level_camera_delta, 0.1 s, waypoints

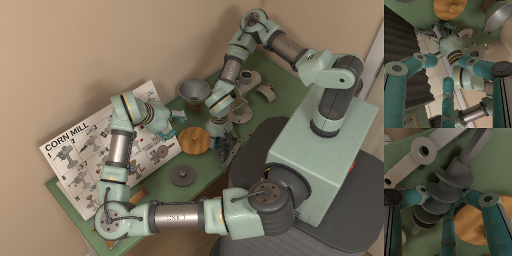R 103 1207 870, 5 100 -1, -100 5 7, 11, tips 0 -26 144, 7 4 141, -5 4 142. L -53 957 768, 48 77 41, -63 -2 78, 36, tips 0 26 146, 22 -13 146, -22 -13 146. Base. Camera 1227, 0 79 62, 100 0 0

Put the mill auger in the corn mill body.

R494492504500499501501t500521489i477486482m523486479 L500499500500500500501t500500500i500500500m500500500 B500501500
